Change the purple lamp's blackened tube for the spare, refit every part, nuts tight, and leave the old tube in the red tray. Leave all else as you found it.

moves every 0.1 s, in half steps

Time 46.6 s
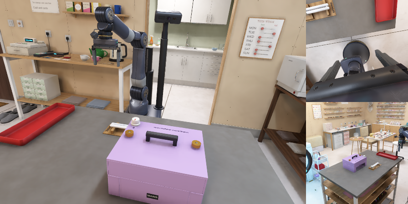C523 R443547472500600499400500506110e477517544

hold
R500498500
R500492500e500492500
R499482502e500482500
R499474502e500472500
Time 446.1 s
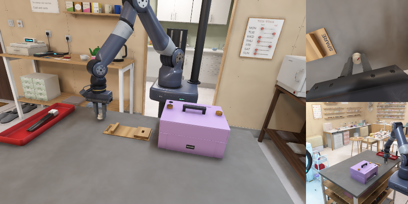C523 R443600431501600500401501517027e479473463

R509460500499498502500
R534448499499490502500
R559444499500482500500
R581442496501476498500
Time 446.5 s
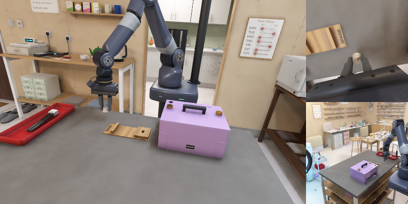C523 R452589430500600499400500508027e487466467

R592442495501472498500
R601446495500468500500
R601448495500468500500
R604450494501468498500
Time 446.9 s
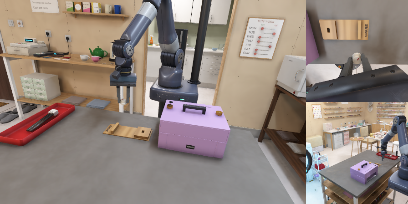C523 R474578429499600500401499485027e503456472

R602452493501468498500
R604454494500466500500
R604456494498466499500
R604458494499468497500
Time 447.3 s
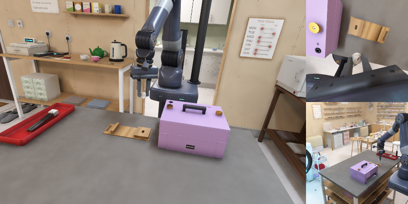C523 R496568428499600499408499461027e517449481

R606460493501468498500
R605466493501468498500
R599472494501468498500
R586482494501472498500
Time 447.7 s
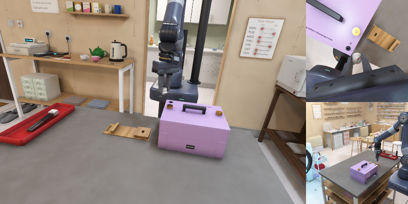C523 R518561427499600500420499440027e526447488

R568496494499478497500
R539512498499488497500
R513522500500496500500
R503516499
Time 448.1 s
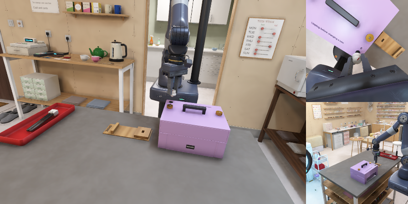C523 R526564426500600500425500434027e528447487

hold
hold
R497500501
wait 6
R497508501
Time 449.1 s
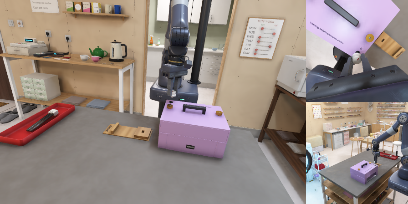C523 R526564426500600500425500434027e528447486

R495516502
R495516502
R497512501
R497508501
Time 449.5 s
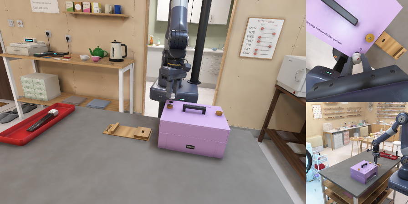C523 R525568426500600500425500434027e528448484

hold
hold
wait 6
R500502500
R500504500
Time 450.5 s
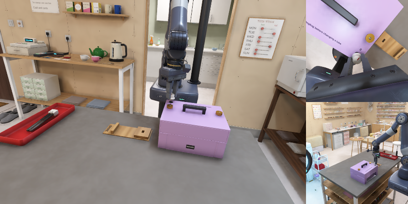C523 R525568426500600500425500434027e528448483

R500508500
R499510502
R499512502
R499512502
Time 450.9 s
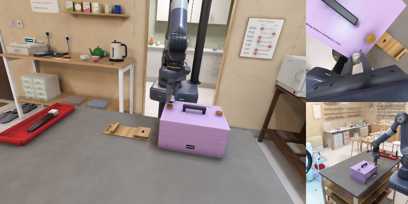C523 R525570426500600500425500434027e528448481

R499512502
R498510499
R498508499
R499500502
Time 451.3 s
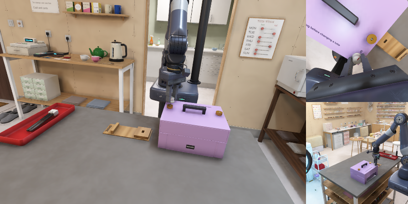C523 R525572426500600500425500434027e528449480

hold
hold
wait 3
R498506499
R498512499
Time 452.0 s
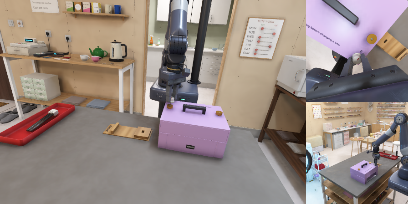C523 R525572426500600500425500434027e528449480

R498516499
R500522500
hold
hold
R497514501
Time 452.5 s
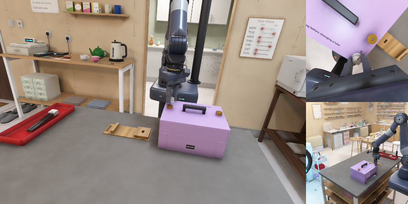C523 R525572426500600500425500434027e528449479

R497508501
R497502501500500500500
R497498501
R497496501
hold
